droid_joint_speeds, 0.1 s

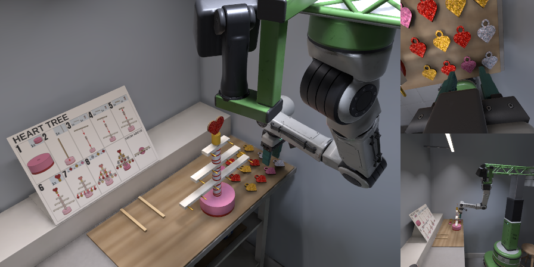R joints -65 -34 81 102 33 -90 -1, 610 -346 89, 9 -2 -100, -17 -99 0, 49. Torso joints 602. Base. Camera 169 640 962, 50 -64 -58, -81 -59 -4

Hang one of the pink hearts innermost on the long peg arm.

[-0.18, -0.02, 0.00, -0.31, 0.04, 0.13, -0.05, 0.47, 0.000, 0.000, 0.000, 0.00]
